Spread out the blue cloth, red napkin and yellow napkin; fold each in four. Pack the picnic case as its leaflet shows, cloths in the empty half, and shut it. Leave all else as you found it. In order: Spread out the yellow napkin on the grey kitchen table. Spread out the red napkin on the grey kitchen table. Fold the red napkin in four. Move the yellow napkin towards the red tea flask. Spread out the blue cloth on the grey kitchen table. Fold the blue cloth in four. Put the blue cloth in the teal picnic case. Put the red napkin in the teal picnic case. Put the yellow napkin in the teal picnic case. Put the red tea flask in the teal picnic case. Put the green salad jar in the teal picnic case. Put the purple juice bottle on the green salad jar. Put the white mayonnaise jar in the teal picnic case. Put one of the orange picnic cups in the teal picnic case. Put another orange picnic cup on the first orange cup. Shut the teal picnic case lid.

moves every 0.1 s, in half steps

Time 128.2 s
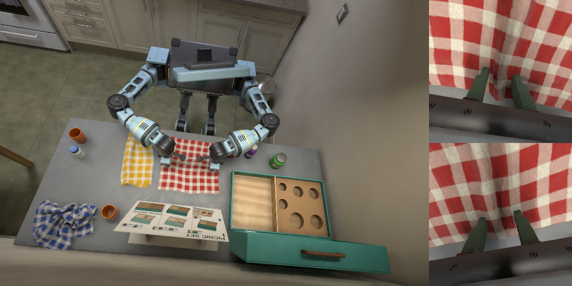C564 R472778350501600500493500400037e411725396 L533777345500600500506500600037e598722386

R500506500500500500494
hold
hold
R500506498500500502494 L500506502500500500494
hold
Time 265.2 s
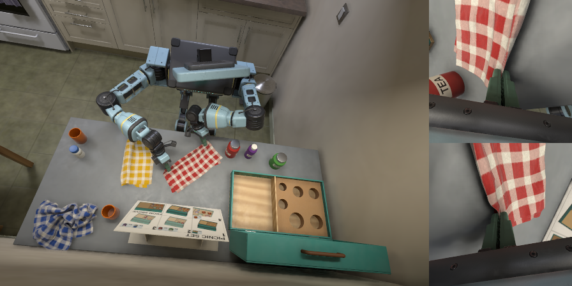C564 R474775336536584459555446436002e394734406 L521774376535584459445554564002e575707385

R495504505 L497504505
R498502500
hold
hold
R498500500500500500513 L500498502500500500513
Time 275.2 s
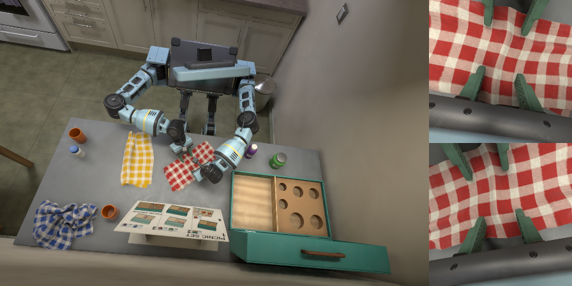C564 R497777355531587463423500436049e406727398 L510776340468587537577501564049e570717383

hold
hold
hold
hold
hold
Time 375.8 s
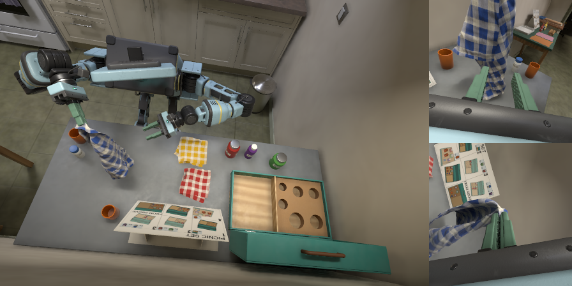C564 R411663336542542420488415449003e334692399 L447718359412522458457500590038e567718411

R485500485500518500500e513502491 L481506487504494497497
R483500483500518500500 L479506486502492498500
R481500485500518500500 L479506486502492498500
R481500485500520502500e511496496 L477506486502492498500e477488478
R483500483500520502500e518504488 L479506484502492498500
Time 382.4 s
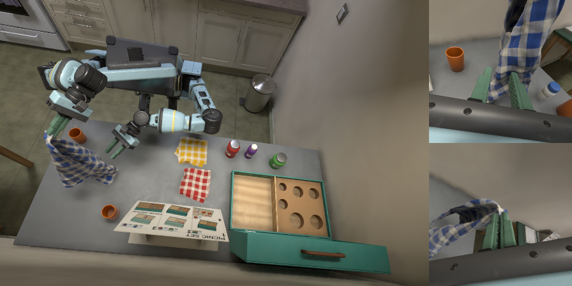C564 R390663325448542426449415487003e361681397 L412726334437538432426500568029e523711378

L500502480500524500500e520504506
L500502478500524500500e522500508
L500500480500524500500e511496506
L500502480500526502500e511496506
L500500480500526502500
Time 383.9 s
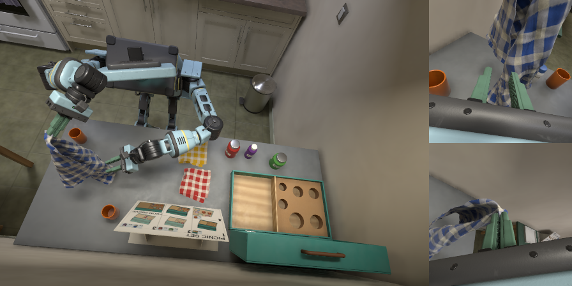C564 R390663325448542426449415487003e361681397 L412727321411537474472500596029e525723376

hold
L498496498
L498492498
L497484496
L495478495
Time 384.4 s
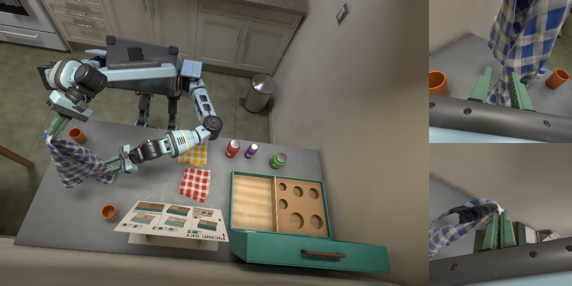C564 R390663325448542426449415487003e361681397 L412725321411537474472500596029e524722376

L493472493
L493468493
L493464493
L491464494
L490464492
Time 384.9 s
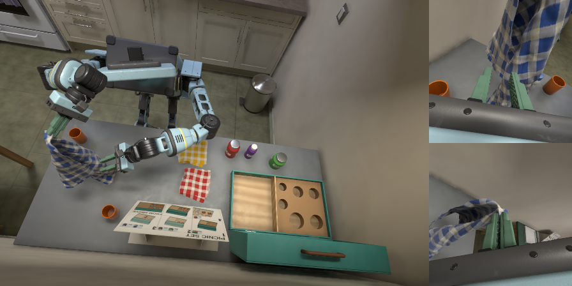C564 R390663325448542426449415487003e361681397 L410717319411537474472500596029e520718375

L490466492
L488472492
L482482493
L474492491
L468500490
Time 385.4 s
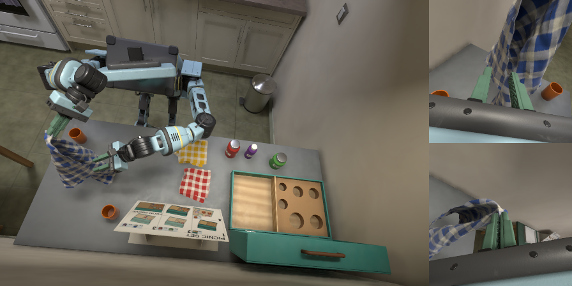C564 R390663325448542426449415487003e361681397 L405710317411538475472499596029e513715374

L466506490
L468506490498498500500
L476508490498490500500e484486501
L484508493500484500500e497472507
L491508496500480500500
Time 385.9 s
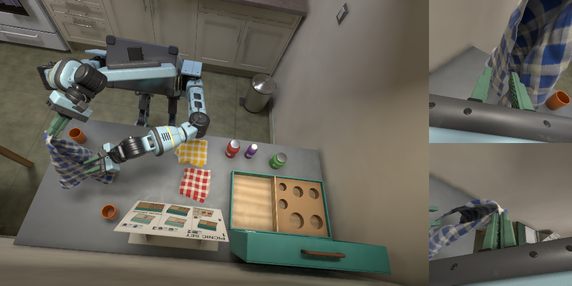C564 R390663325448542426449415487003e361681397 L398712314413537469467500594029e507712373

L493510495500478500500
L493508495500478500500
L495506497500482500500
L496504499500488500500
L498504498500494500500
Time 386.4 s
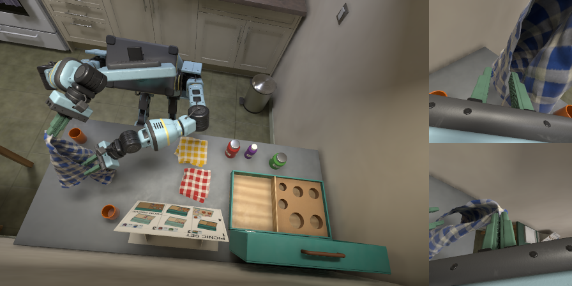C564 R390663325448542426449415487003e361681397 L396714313419537454451500587029e507703377

hold
hold
hold
hold
hold
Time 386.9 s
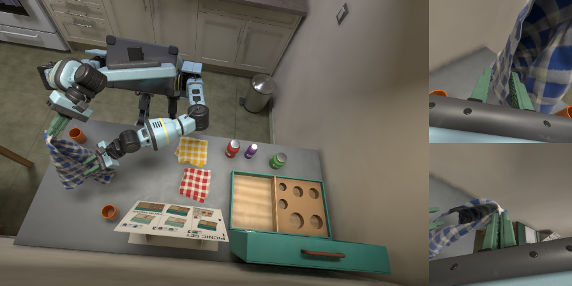C564 R390663325448542426449415487003e361681397 L396714313419537454450500587029e507702377

hold
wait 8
L500506500
L498514502
L498522502
L496528501
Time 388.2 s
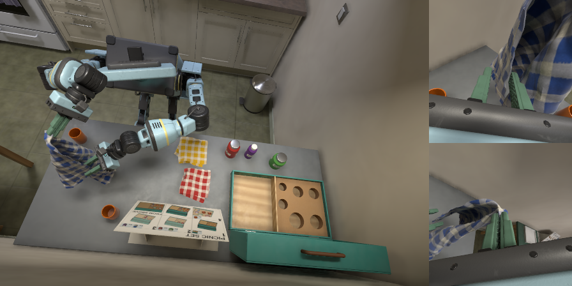C564 R390663325448542426449415487003e361681397 L396718313420537454450500587029e507703376

L496532501
L494534503
L496532503
L496532501
L496530501
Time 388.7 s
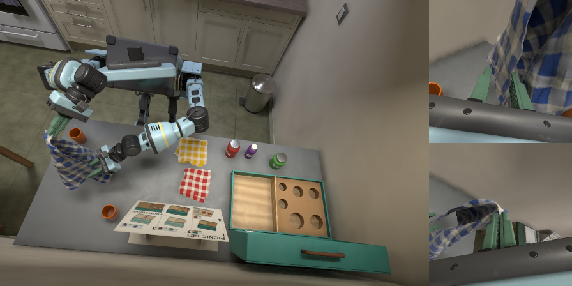C564 R390663325448542426449415487003e361681397 L394726313419537454450500587029e507705376

L496530501
L498524500
L498518502e496496501
hold
hold
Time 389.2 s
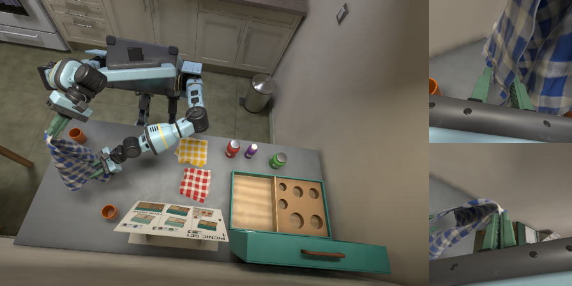C564 R390663325448542426449415487003e361681397 L394731314419537454450500587029e506705375

hold
hold
hold
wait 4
L504500501500500500491
L507500503500500500471
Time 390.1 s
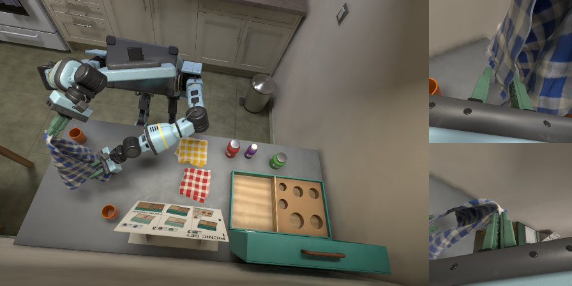C564 R390663325448542426449415487003e361681397 L394731314420537454450500587023e506705376

L507500505
L505500505
hold
hold
L500502500
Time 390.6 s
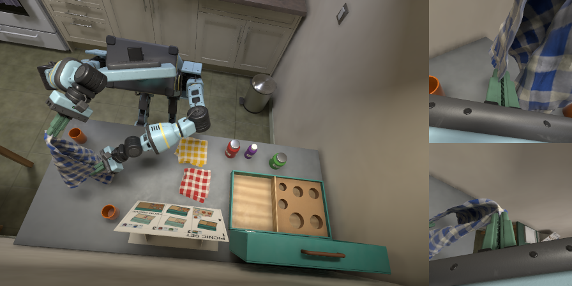C564 R390663325448542426449415487003e361681397 L395731315420537454450500587002e508705376

hold
hold
hold
hold
hold
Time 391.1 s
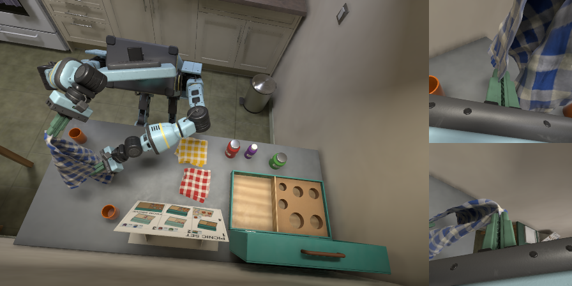C564 R390663325448542426449415487003e361681397 L395731315420537454450500587002e508705376

hold
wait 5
R500498500500498500500 L504496499500500498500
R498498500500496500500 L510494500497500496500
R498498500500494502500 L520490498493502493500
R496498499502490502500 L528486499490502490500
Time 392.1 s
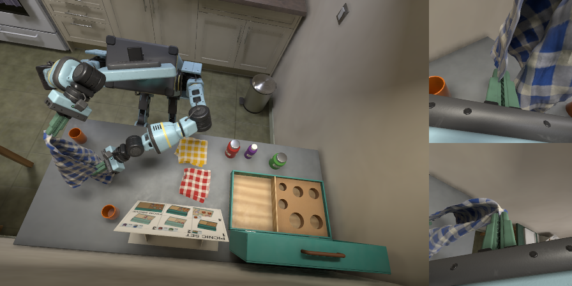C564 R390663325450542424450414485003e360681397 L398730314421539453451505587002e509704376

R496496499504486501500 L538478499487504486500
R494494499504482501500 L545474500485504485500
R492496500502480502500 L551470499484504483500
R489498498502480502500 L553468498484506483500
R489500498505480503500 L553466498484506483500
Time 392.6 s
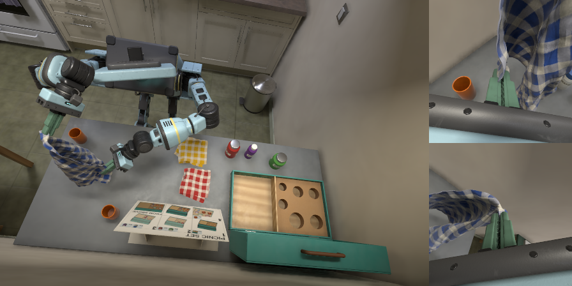C564 R387662325463544418455414474003e353682398 L411722314425543450457524587002e518701380

R489502498505480503500 L555466498484504483500
R487504498505480503500 L553464498484504483500
R487508496504480501500 L549464499484506483500e533502512
R489510496504480501500 L549462499484506483500e531502512
R489512496503480504500 L549462499485504485500e529504511
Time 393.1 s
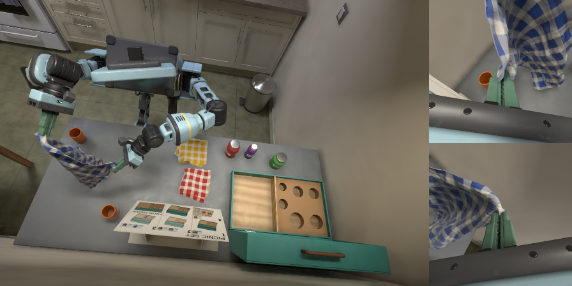C564 R385664324478547414463415463003e344685399 L425712314430547447466543584002e527700383

R491514496503480504500 L547456501485504485500e524504510
R491514496504480501500 L545456500485504485500e520500510
R493516495504478501500 L545456500485504485500e518504507
R495518495505478503500 L543454500485504485500e516502507
R497518494505480503500 L543452500484504483500e512492510
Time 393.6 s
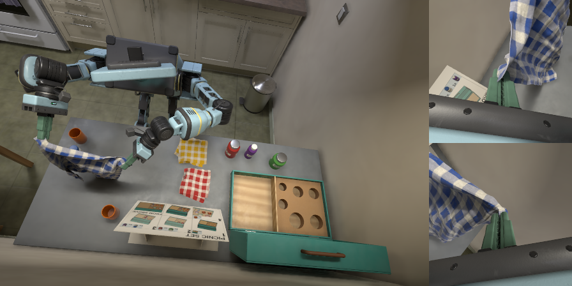C564 R383668323493549413474415454003e336690399 L437700314435549443476558578002e533701386

R501520494505480503500 L539452501484504483500e508492509
R505520495504480501500 L537448501484504483500e505494507
R507518495504480501500 L537450501483506483500e505496505
R507516495505480503500 L537446503483506483500e503496504
R509514494503480504500 L535448502483504483500e498494502
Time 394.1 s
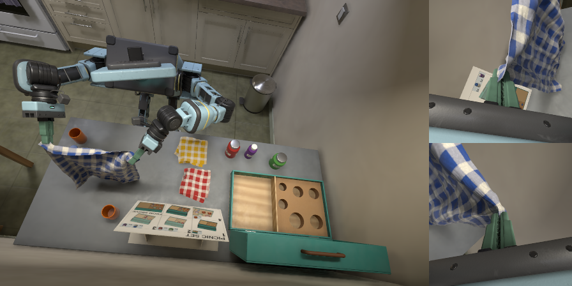C564 R384673321508553415485417447003e332695398 L447687315440550438490572568002e534699388

R511514494502480502500 L531450500482504481500e494492501
R511512496504482501500 L527452503484504483500e492490500
R509510496504484501500 L525458501487504486500e494490501
R510506498502488502500 L518466501488504488500e496490503
R506506497500492502500 L512478500492502491500e496494501
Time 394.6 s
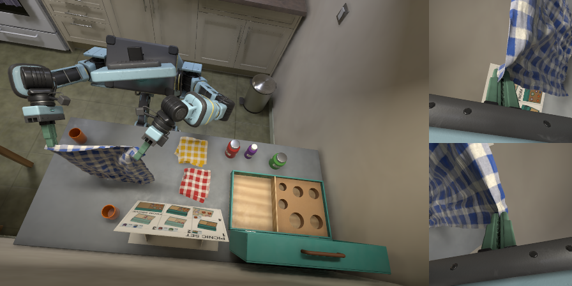C564 R387675320519555419494418443003e331698397 L454676315444550434503581558002e533697388

R504504499500494502500 L506486501495500495500e496498499
L504494499e498502498
hold
R500498500
hold
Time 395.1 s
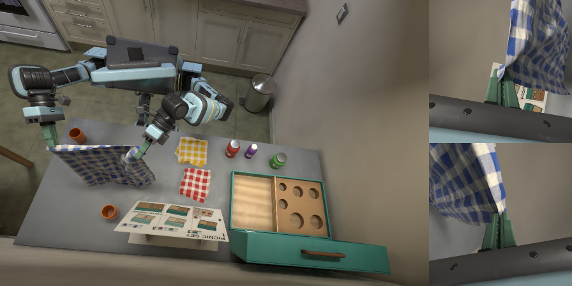C564 R387676320520555419496418443003e331698397 L455674315445550433504582557002e532697388

hold
hold
hold
hold
hold
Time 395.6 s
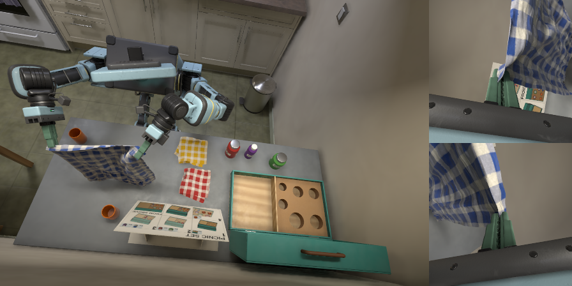C564 R387676320520555419496418443003e331698397 L455674315445550433504582557002e532697388

hold
hold
L500500500500502500500
hold
hold
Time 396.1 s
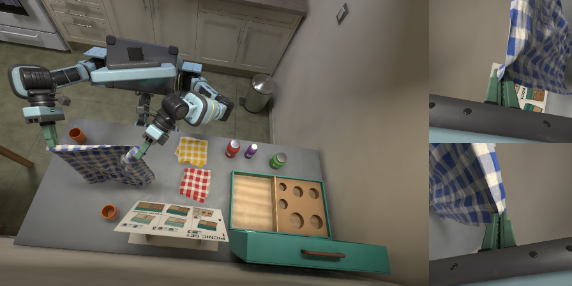C564 R387676320520555419496418443003e331698397 L455674315445550433504582557002e532697388

hold
hold
hold
hold
hold
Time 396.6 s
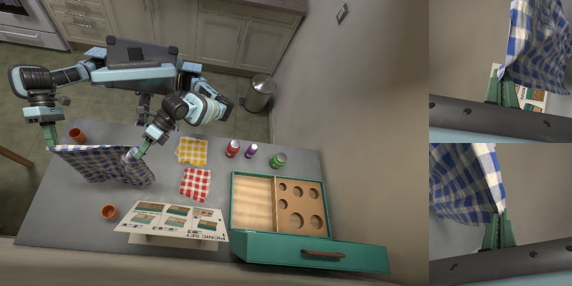C564 R387676320520555419496418443003e331698397 L455674315445550433504582557002e532697388

hold
hold
hold
hold
hold
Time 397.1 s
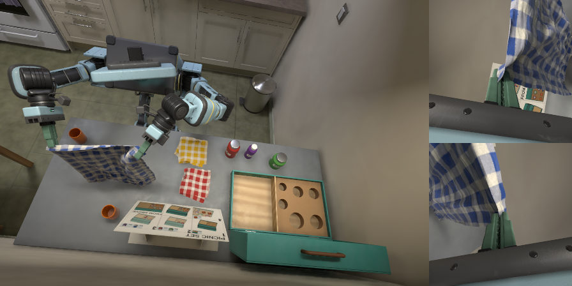C564 R387676320520555419496418443003e331698397 L455674315445550433504582557002e532697388

hold
hold
hold
R500500498
R499500496 L499500496 B498500500
R500500492 L499500492 B496500500
